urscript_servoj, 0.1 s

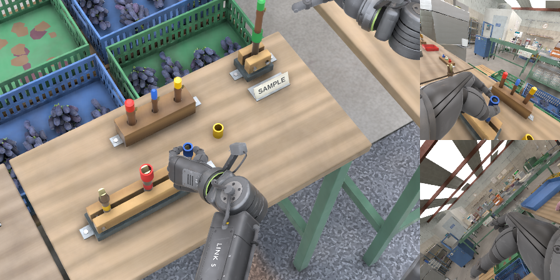R joints 41 65 -39 141 3 -62 157, 520 -188 450, 73 68 -5, 68 -73 1, 81, tips 13 -10 103, 18 89 104, 3 90 105, -11 90 102, -24 88 86. L joints 38 27 -69 101 -12 -62 137, 568 17 131, 50 -62 -60, -78 -63 0, 9, tips 13 -24 105, 13 -53 106, 6 -38 52, -9 -36 47, -18 -35 43. Torso joints 800. Camera 149 473 1238, 31 -39 -87, -76 -65 2
servoj([0.7111, 1.1318, -0.6750, 2.4640, 0.0587, -1.0834, 2.7406]) # right
rq_move(0) # right
set_thumb([0.013, -0.010, 0.103]) # right
set_index([0.018, 0.089, 0.104]) # right
set_middle([0.003, 0.090, 0.105]) # right
set_ring([-0.011, 0.090, 0.102]) # right
set_little([-0.024, 0.088, 0.086]) # right
servoj([0.6607, 0.4757, -1.2021, 1.7711, -0.2059, -1.0878, 2.3935]) # left
rq_move(226) # left
set_thumb([0.013, -0.024, 0.105]) # left
set_index([0.013, -0.053, 0.106]) # left
set_middle([0.006, -0.038, 0.052]) # left
set_ring([-0.009, -0.036, 0.047]) # left
set_little([-0.018, -0.035, 0.043]) # left
set_torso([0.800])

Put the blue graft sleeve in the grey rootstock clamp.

servoj([0.7115, 1.1341, -0.6736, 2.4648, 0.0607, -1.0830, 2.7413]) # right
servoj([0.6895, 0.4340, -1.2136, 1.8056, -0.1905, -1.1893, 2.3779]) # left
rq_move(218) # left
set_thumb([0.013, -0.022, 0.104]) # left
set_index([0.013, -0.055, 0.106]) # left
set_middle([0.006, -0.038, 0.053]) # left
set_ring([-0.009, -0.035, 0.047]) # left
